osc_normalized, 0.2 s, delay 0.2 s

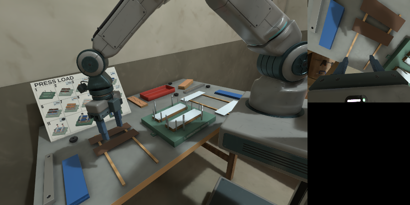R 449 423 135, -1 -1 -100, 33 -94 0, 66. Base. Camera 61 612 404, 63 -65 -42, -75 -66 -10

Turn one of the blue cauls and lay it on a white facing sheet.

[0.082, 0.266, -0.018, -0.002, -0.002, -0.190, -0.20, 0.000, 0.000, 0.000]
